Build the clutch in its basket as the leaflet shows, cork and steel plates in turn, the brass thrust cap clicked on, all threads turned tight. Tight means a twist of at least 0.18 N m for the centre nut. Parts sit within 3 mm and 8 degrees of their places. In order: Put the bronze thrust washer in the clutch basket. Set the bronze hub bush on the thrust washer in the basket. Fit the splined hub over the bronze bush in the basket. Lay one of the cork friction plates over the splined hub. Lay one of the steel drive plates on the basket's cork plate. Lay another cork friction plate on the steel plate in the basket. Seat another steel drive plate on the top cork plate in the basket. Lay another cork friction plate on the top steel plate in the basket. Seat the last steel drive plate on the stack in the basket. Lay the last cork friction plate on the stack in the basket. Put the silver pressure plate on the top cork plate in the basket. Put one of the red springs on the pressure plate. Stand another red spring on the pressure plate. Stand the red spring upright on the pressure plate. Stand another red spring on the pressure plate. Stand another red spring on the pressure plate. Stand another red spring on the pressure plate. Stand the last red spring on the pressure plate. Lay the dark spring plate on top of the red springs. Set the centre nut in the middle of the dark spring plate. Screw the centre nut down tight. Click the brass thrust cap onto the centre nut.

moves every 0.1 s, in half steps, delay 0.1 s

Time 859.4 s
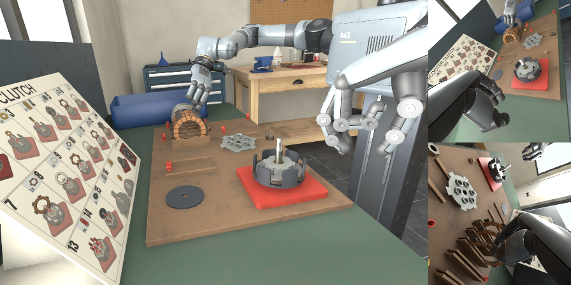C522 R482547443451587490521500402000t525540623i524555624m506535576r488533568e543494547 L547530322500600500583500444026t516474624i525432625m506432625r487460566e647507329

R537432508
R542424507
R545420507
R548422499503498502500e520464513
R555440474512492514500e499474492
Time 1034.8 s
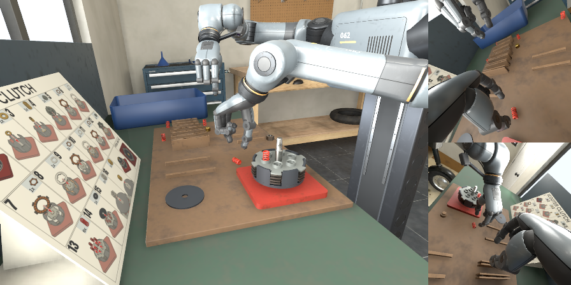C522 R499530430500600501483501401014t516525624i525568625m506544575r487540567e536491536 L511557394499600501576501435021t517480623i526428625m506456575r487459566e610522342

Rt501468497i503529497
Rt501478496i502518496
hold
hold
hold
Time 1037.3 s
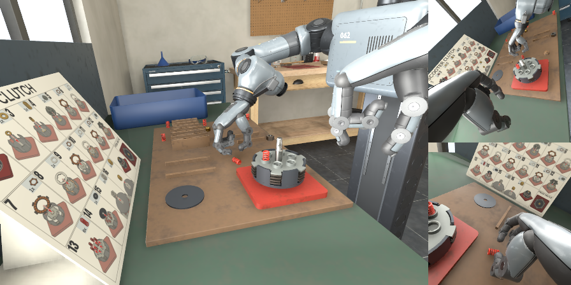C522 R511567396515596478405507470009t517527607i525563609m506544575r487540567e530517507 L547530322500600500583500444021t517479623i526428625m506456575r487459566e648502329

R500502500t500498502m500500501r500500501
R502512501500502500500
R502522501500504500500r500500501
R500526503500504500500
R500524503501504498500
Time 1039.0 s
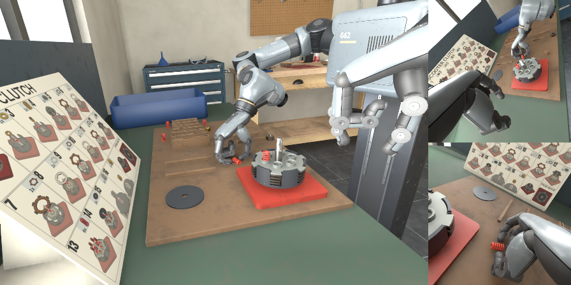C522 R512574396514596478404507473009t518528608i526564608m506544575r487540567e532521506 L547530322500600500583500444021t517479623i526428625m506456575r487459566e648502329

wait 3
Rt500501500i500499500
Rt500505500i500495500
hold
Ri500495500
Ri500495500
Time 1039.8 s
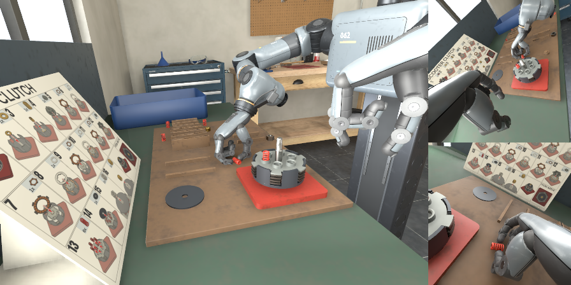C522 R512574396514596478404507473004t517532608i525561609m506544575r487540567e532521506 L547530322500600500583500444021t517479623i526428625m506456575r487459566e648502329

Rt500502500i500495500
Rt500498499i500499499
Rt500500498i500498498m500500499r500500499
Rt501503498i500496497m500500497r500500497
Rt501505498
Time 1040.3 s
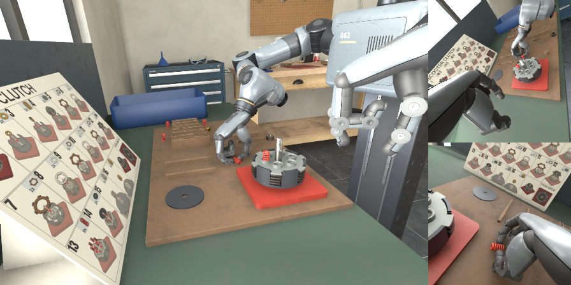C522 R512574396514596478404508473003t517531607i525558609m506544575r487540567e532521506 L547530322500600500583500444021t517479623i526428625m506456575r487459566e648502329

Rt501503499i500498499m500500497r500500497
Rt500502500i500498500m500500497r500500497
Rm500500497r500500497
Rm500500497r500500497
Rm500500497r500501498
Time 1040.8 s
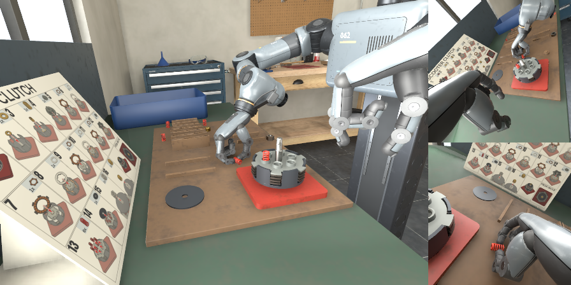C522 R512574396514596478404508473001t517532607i525557609m506544570r487541562e532521506 L547530322500600500583500444021t517479623i526428625m506456575r487459566e648502329

hold
R500496500
R500490500
R500478500t501503499i500497499
R502468501
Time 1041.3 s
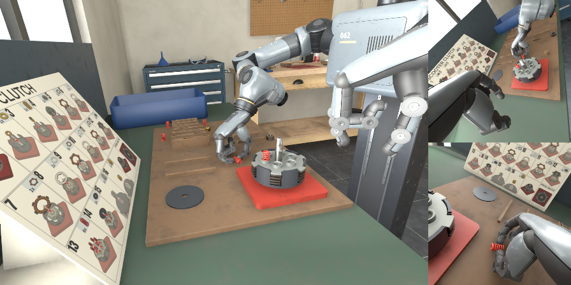C522 R512573396514596478404508473002t517532607i525557609m506544567r487541560e531521506 L547530322500600500583500444021t517479623i526428625m506456575r487459566e648502329

R502464501
R500468500
R500480500
R500492500
hold
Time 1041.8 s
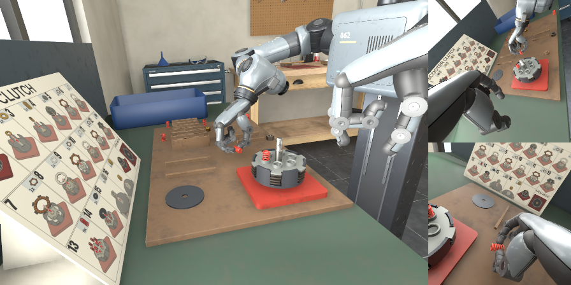C522 R512565396514596478404508473001t517532607i525557609m506544567r487541560e531518507 L547530322500600500583500444021t517479623i526428625m506456575r487459566e648502329

hold
R506476495501494506500
R512450487502486511500
R519428479502480517500e490462490
R524418475501476521500e490456487
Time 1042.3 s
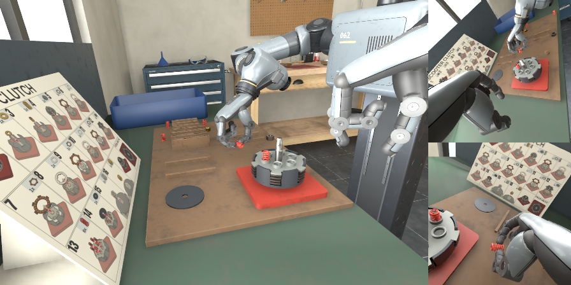C522 R513560395511597479405504468001t517532607i525557609m506544567r487541560e530516506 L547530322500600500583500444021t517479623i526428625m506456575r487459566e648502329

R528416473502472527500e491454486
R528428473505466534500
R525454477508460546500
R525482481509456554500t501504499i500497498
R523498483511454558500i500496498
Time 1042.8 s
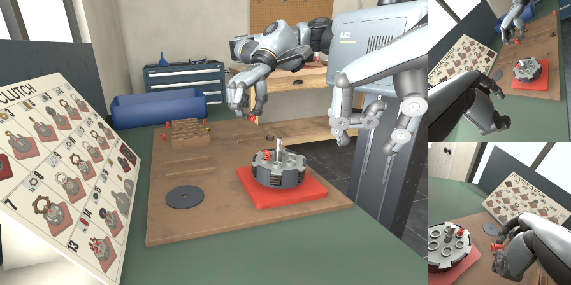C522 R519541389487598482421479442001t517532607i525557609m506544567r487541560e528505502 L547530322500600500583500444021t517479623i526428625m506456575r487459566e648502329

R522504484513454562500t501505499m500501499r500500499
R522506484513460565500t501505498i500495497m500501498r500501498e499490492
R525508484514466571500t501506498i500494497m500500498e499490482
R523506483516470572500t501505498i500495497m500500498r500501498e500494477
R522508484516474572500m500500498e501496468
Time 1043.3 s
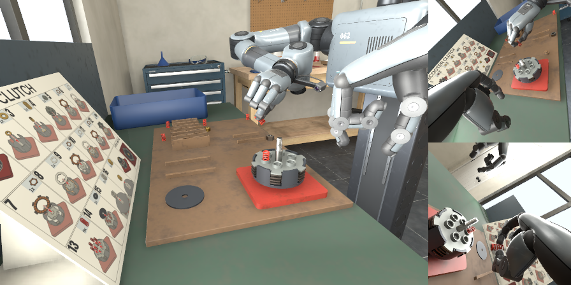C522 R523541384440577479471455416001t517533608i525556609m506545565r487542558e528503500 L547530322500600500583500444021t517479623i526428625m506456575r487459566e648502329

R521508483512478570500t501506497i499494497e502496464
R523508480512480564500t501505498i499495498
R529508469512486554500t501503499i500497499
R535510461509492544500m500500502r500499501
R527522471504496528500t501502499m500500503r500499502
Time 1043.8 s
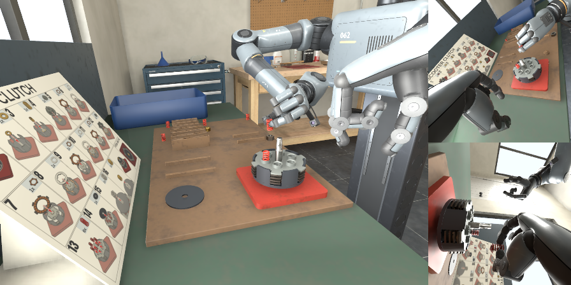C522 R529541378410532471516462409001t517533607i525556609m506545564r486543557e529503489 L547530322500600500583500444021t517479623i526428625m506456575r487459566e648502329

R517538485502498514500e511520466
R506542495r500500502e509520479
R501536498e506518489
R500522500m500500501
hold
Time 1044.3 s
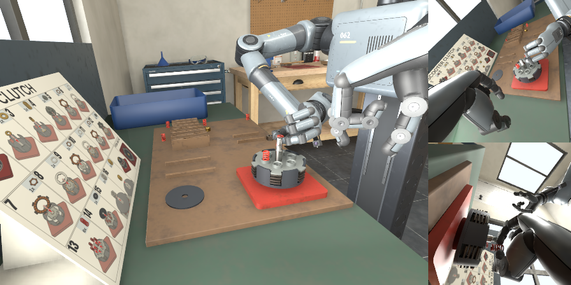C522 R533549374407519470523466409001t517532607i525556609m506545566r487542559e531508481 L547530322500600500583500444021t517479623i526428625m506456575r487459566e648502329

hold
hold
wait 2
R499498502
hold
hold
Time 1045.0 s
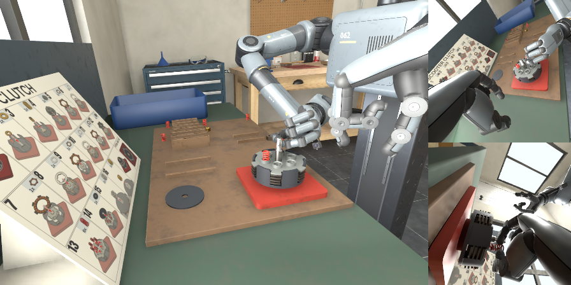C522 R533550374407520469523466409001t517532607i525556609m506545567r487542560e531508481 L547530322500600500583500444021t517479623i526428625m506456575r487459566e648502329

hold
R500502500
R501506498
R504508498
R503508500
R500506500
